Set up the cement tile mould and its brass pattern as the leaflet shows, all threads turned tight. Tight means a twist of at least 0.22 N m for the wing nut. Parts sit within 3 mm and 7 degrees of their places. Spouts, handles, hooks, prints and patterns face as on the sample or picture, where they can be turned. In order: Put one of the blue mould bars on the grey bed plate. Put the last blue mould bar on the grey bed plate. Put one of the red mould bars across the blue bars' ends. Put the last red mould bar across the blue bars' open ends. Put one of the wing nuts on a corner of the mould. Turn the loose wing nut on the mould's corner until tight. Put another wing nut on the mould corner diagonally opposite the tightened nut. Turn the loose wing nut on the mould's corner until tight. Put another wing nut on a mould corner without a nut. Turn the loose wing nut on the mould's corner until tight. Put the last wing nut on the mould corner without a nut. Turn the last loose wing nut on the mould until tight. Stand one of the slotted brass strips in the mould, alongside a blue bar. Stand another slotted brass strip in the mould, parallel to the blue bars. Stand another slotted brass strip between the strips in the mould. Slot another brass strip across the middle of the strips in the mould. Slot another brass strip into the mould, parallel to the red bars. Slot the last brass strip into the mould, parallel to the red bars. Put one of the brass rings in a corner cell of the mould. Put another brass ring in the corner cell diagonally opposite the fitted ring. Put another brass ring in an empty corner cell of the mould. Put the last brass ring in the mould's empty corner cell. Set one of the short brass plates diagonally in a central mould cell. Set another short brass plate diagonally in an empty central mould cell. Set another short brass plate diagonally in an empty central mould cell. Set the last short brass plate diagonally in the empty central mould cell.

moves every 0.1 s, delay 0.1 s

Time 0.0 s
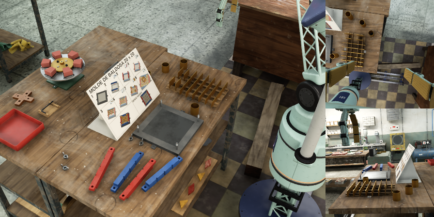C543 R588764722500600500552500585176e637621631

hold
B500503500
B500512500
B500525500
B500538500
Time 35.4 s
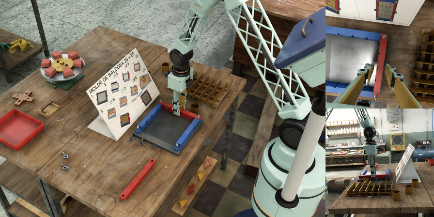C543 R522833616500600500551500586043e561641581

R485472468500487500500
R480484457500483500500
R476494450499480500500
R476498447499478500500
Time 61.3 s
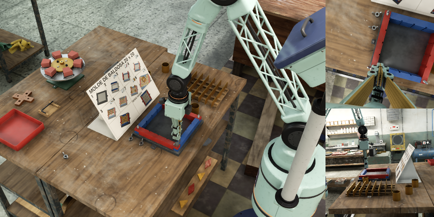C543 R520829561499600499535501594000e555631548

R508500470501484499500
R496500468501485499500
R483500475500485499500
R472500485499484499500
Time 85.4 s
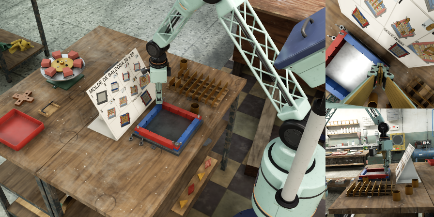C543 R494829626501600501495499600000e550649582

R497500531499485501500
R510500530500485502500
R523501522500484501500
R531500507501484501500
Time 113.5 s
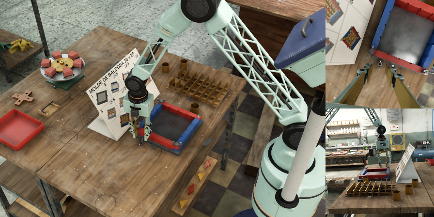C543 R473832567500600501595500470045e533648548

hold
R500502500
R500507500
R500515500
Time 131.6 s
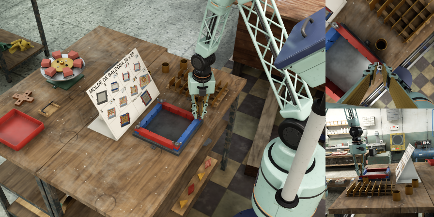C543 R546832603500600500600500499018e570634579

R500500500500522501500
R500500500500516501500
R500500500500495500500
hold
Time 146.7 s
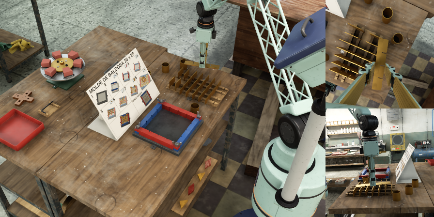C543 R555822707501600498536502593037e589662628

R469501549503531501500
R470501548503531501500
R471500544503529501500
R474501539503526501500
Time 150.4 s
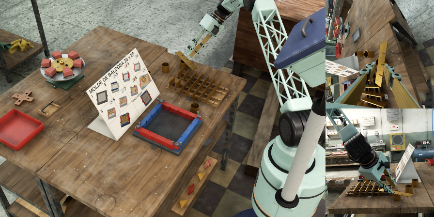C543 R544827732435566463558575532034e616711666

R509508507486501527500
R507511505488501523500
R505513502490501519500
R500514499494501512500
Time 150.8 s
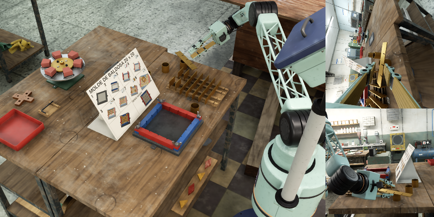C543 R547830734419536454532593518034e625738674

R497515498497500507500
R496509498
R497506499499501501500
R497502497
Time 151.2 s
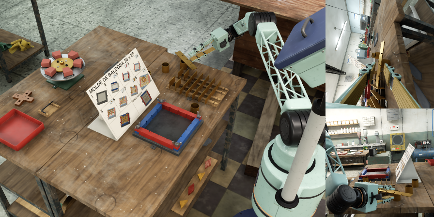C543 R546835734416528453524596514034e625746676

R494501496
R491501496
R491500495
R492500496
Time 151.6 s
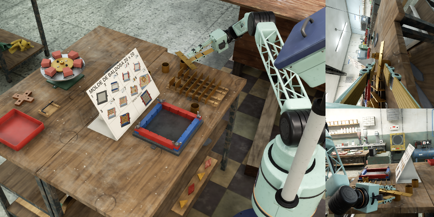C543 R544835732416527454524596513034e624744675

R493499496500500500466
R495500498
R498500499
hold
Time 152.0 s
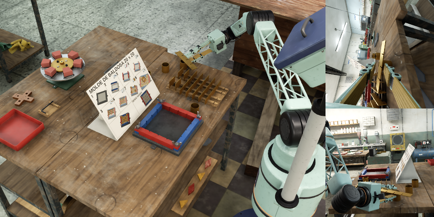C543 R541835731416527454524596513025e622743675

hold
hold
R500501500
hold
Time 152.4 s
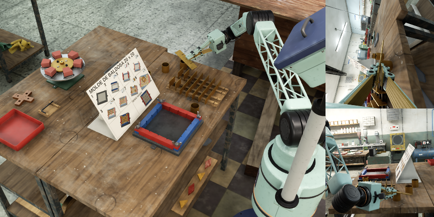C543 R541835731416527454524596513002e622743675

hold
hold
R500492500
R499484500501500498500
R498475499504499493500
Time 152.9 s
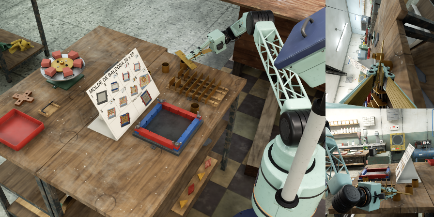C543 R541834731415527454523596513002e622742675

R497474499507499487500
R497474498509499482500
R497475498511499479500
R496477497512499477500
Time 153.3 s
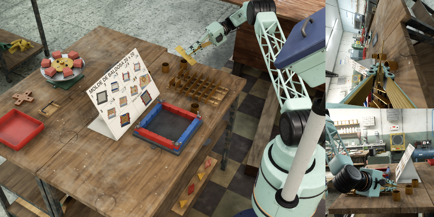C543 R540823730422545457540589522002e617716668

R495478497513499475500
R495481497514499475500
R496485498514499475500
R496489498513500475500
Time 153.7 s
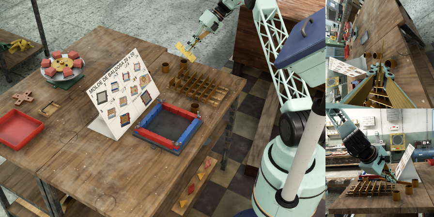C543 R538815729441574468565567536002e607690655

R495492498513500474500
R495494498513499474500
R495496498514499475500
R495498498513500477500
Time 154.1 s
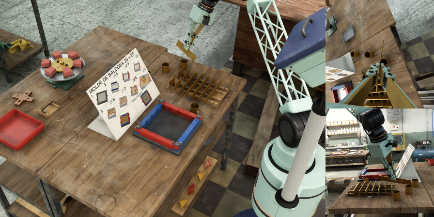C543 R536812728470594483582534546002e593676642

R496499498512500479500
R497500499509500483500
R497501499506500488500
R498500500503500494500
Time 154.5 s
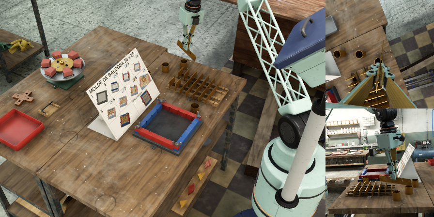C543 R535812727496600498587505548002e582672634

R500500500501500497500
hold
hold
hold
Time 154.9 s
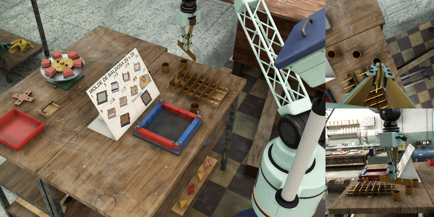C543 R535812727500600500588500548002e580673634

R497500491500502500500
R493500480500504500500
R489500466501507500500
R487500456500510499500
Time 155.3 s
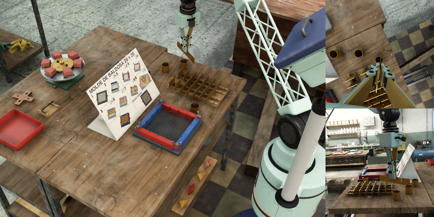C543 R532813720500600500590500543002e579668629

R486500449499512499500
R484500446498512500500
R484500446497512500500
R484500446497513500500
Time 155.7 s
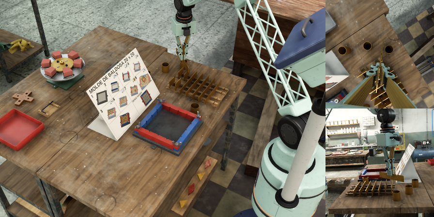C543 R526813699500600502596500527002e576657617

R483501445497513500500
R483500446497513500500
R484501446497512500500
R484501446497512500500
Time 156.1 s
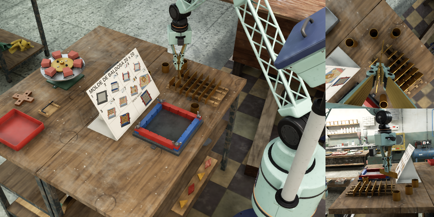C543 R519814676500600500600500509002e572650606

R484501446498512500500
R483500446498513500500
R483500445497513500500
R483500446497512500500
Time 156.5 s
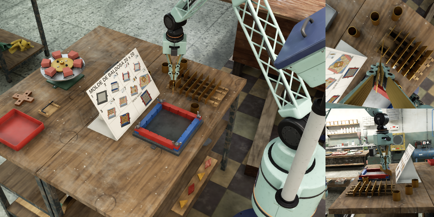C543 R513814654499600500600500490002e568644594

R484501446497512500500
R484501446498513500500
R484500445498513500500
R483501446498512501500
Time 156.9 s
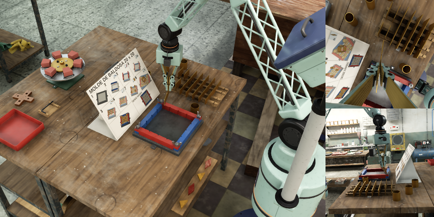C543 R507815631499600499596500472002e563639582

R483501446497512501500
R483500447497512501500
R484500449497512500500
R485502454498511500500
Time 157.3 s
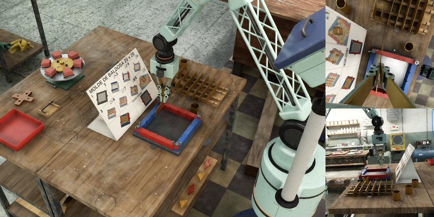C543 R500815610499600499590501456002e559636570

R489508466498508501500
R493514478498505501500
R497517490
R498515497
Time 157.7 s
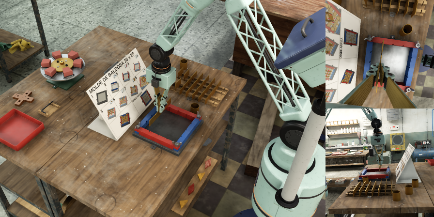C543 R497819599498600498586501448002e556637566

R499510501
R499505501
hold
hold
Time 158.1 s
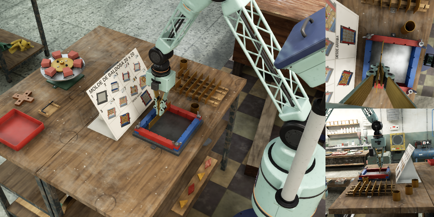C543 R497823599498600497586500448002e553639568

R500501501499500500500
R500503501
R500505502
R500505501
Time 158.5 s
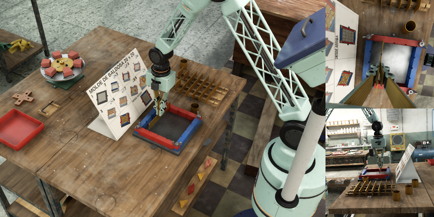C543 R497824599498600496586500449002e552640569

R500504501500500501500
R501503501
R501503501501499500500
R500506500502500499500
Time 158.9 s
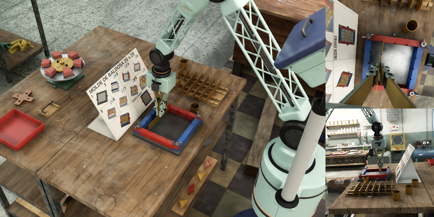C543 R497826600497600496586500449002e552641570

R499509499502500498500
R499512498502500498500
R499512498502500499500
R499511499
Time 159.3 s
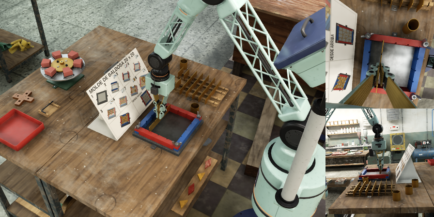C543 R496831599500600499586500449002e547644570

R500508500
R501505500
R501502500
hold
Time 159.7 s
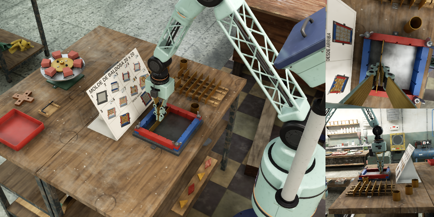C543 R497833599499600500586500449002e546645570

R500500500
hold
R500500500500500500514
hold
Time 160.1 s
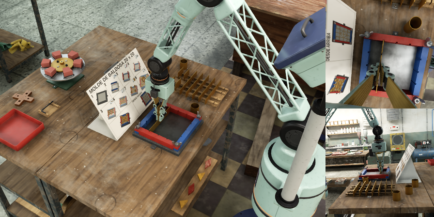C543 R497833599500600500586500449002e546645570

hold
hold
R500499500
R502491502
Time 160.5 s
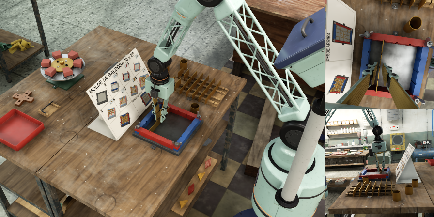C543 R496833599500600500586500449020e546645570

R506482506
R516476516
R527478527
R536485535
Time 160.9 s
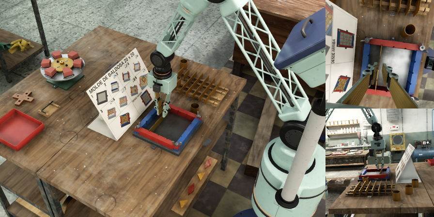C543 R502825605499600500586501449020e554640571

R540492540
R541498542
R541500542
R542501541
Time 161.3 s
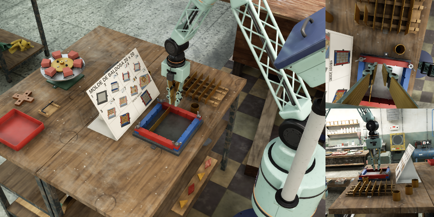C543 R519823622498600499586501449020e566638581

R542501541
R542500541
R541500542
R542501542
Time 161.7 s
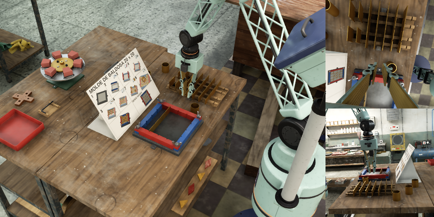C543 R536823639498600498586501449020e577638592

R542501542
R542501542
R541501541
R537505537502500498500
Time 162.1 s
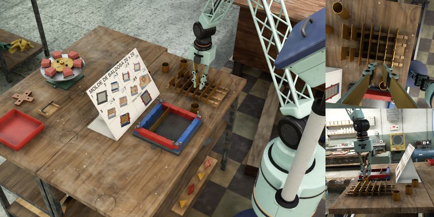C543 R553823656498600498586501449020e587639602

R531508531
R519513519
R509514510
R502511504
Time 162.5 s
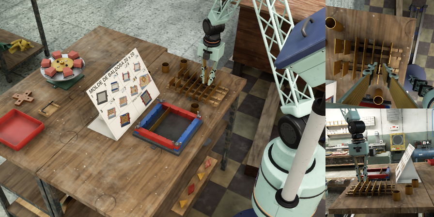C543 R562827665499600499586500449020e591643609

R500506501
R500502500
R500501500
hold
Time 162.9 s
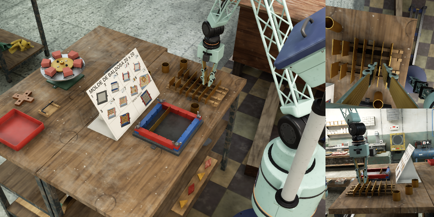C543 R562829665500600500586500449020e591644610

hold
R500506500
R500512500
R500518500
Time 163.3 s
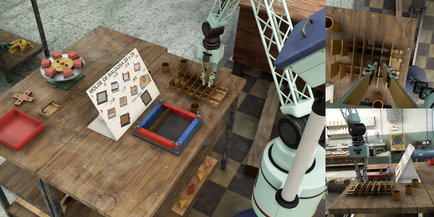C543 R562830665500600500586500449020e590644610

R500519499
R501516499
R500513500
R500506500
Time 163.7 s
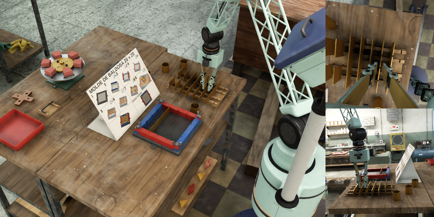C543 R562838665500600500586500449020e588649615

hold
hold
R500500500500500500480
hold
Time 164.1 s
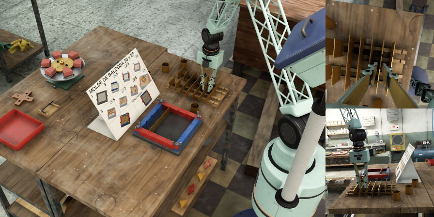C543 R562838665500600500586500449020e588650615

hold
hold
hold
hold
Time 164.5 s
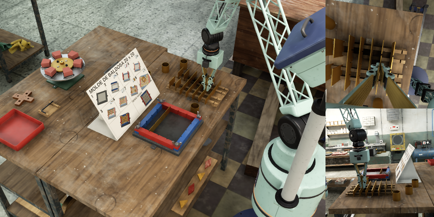C543 R562838665500600500586500449002e588650615

hold
hold
R500490500
R500480500
R500469500
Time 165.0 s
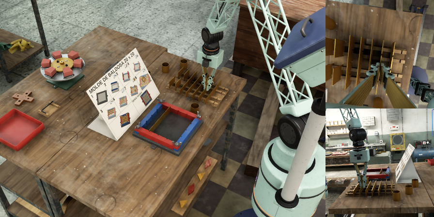C543 R562836665500600500586500449002e588649615

R499465499
R496465492
R491470483
R482480469
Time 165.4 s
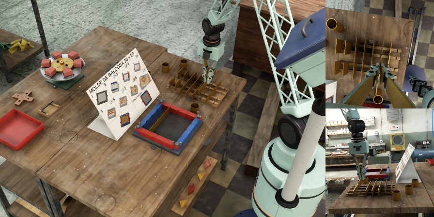C543 R561822663500600500586501449002e592641606

R475487458499499500500
R472494451
R471497450498500501500
R472499449
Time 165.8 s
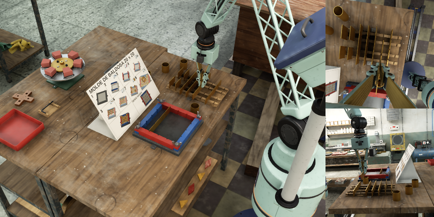C543 R550818643500600501586501449002e586633591

R471499449497500501500
R471499450
R471501450497500501500
R472500449497500502500
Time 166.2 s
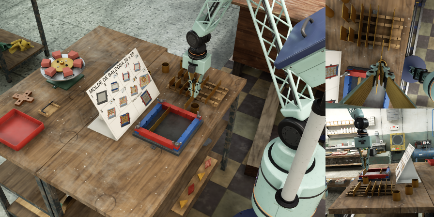C543 R538818622500600500586500449002e578631579

R471500449497500502500
R471499449497500502500
R471500450
R473500453
